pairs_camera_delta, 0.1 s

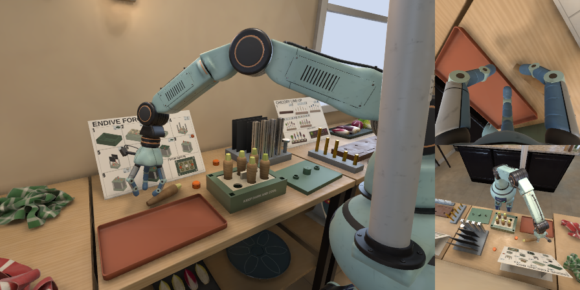R -239 149 708, -15 98 14, 62 -2 78, 48, tips 0 -32 146, 28 16 146, -28 16 146. Base. Camera 449, 0 -94 -34

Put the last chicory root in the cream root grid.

position x=-1 y=+6 z=+4 rotation rx=-0.5 ry=+0.0 rz=+1.0 grip=+1 thumb thumb_x=+0 thumb_y=+0 thumb_z=+0 index index_x=+0 index_y=+0 index_z=+0 middle middle_x=+0 middle_y=+1 middle_z=+0 | base forward=+0 left=+0 turn_left=+0.0
